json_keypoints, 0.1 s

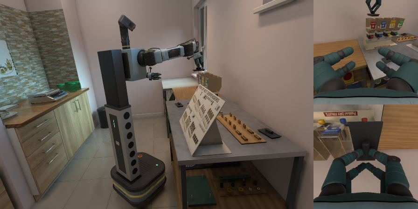R 621 -322 332, 21 -23 -95, 74 67 0, 8, tips 19 -11 130, 19 13 130, -19 5 127, -19 -5 128. L 490 63 247, 42 -90 -14, -91 -42 0, 48, tips 19 32 115, 19 -32 115, -19 -32 115, -19 32 115. Base. Camera -777 -1083 494, 68 67 -30, 68 -73 -9
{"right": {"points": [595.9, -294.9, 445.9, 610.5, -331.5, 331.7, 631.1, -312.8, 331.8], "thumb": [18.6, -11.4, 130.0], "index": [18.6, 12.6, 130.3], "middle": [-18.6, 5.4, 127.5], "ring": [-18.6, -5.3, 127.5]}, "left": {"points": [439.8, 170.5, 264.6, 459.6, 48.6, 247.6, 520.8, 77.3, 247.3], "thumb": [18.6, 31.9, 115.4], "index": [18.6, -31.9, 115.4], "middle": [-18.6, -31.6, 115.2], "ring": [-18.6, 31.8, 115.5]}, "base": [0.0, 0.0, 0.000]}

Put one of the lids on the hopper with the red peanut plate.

{"right": {"points": [608.0, -313.7, 439.2, 626.0, -347.4, 325.0, 640.6, -333.7, 325.1], "thumb": [18.6, 3.0, 123.6], "index": [18.6, -12.3, 117.3], "middle": [-18.6, -10.6, 118.5], "ring": [-18.6, 10.6, 118.5]}, "left": {"points": [439.9, 170.5, 264.7, 459.8, 48.7, 247.5, 520.7, 77.3, 247.3], "thumb": [18.6, 32.5, 116.0], "index": [18.6, -32.0, 114.9], "middle": [-18.6, -32.0, 115.3], "ring": [-18.6, 32.0, 115.1]}}
